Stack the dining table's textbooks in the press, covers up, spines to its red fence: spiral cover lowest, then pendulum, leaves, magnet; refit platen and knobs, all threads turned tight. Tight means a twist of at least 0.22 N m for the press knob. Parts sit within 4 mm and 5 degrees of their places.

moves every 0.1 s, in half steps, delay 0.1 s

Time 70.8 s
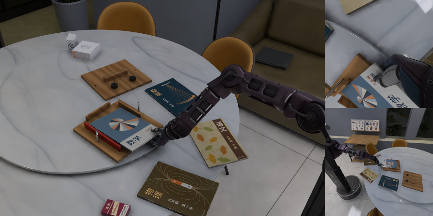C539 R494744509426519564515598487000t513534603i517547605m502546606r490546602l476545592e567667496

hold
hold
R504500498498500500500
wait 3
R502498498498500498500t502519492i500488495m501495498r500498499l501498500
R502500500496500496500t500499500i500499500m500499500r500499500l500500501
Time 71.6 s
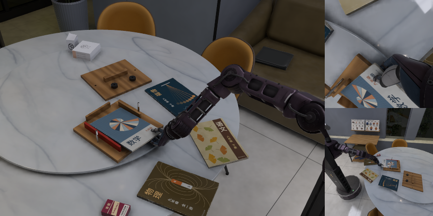C539 R494745509426520564515598487000t513534603i517547605m502546606r490546602l476545592e567667496

R500500500494500494500t500498500i500502500m500502500r500502500l500502500
R500500500491500491500t500497500i499505500m500504500r500504500l499503499
R500500500491500489500t501492500i500512500m500512500r500510500l499513499
R502500498491500491500t501490500i500509500m500510499r500510500l501513499
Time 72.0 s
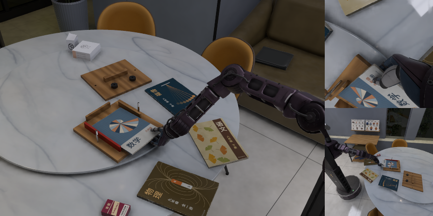C539 R494745509427526563520597484006t512530604i517549605m502548606r489548602l476549592e567666496

R504500496491500493500t500492500i501505500m501506499l501509499
R508498493494500494500t500497500l503505498
R515498485m501501500
R526498476l501501500
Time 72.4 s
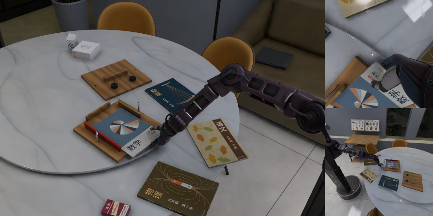C539 R495746509429534561525594478024t513521604i517558605m503558605r489559602l477562591e567666496

R536498469l499497501
R542498467r500499500
R532494470m500499500
R517490479l500498500
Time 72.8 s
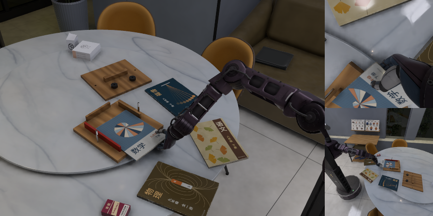C539 R502746503428534561526594478024t513521604i518558605m503558605r489559602l477561591e569662497

R493486492l500498500
R476486506l500498500
R465490515l500498500
R461494519
